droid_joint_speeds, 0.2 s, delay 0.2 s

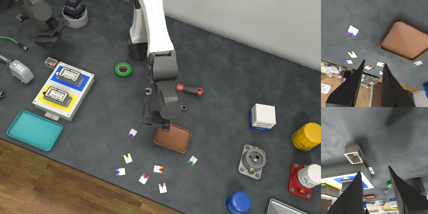R joints 64 3 115 35 79 -23, 203 24 70, 3 48 -87, -100 2 -3, 51. L joints -33 7 102 50 82 -17, 359 480 99, 37 7 -93, -25 97 -3, 35. Camera 770 551 998, -46 -7 -88, -35 93 11

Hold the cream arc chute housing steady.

[-0.14, 0.21, -0.05, -0.01, -0.04, -0.10, 0.32, 0.00, 0.00, 0.00, 0.00, 0.00, 0.00, 0.53]
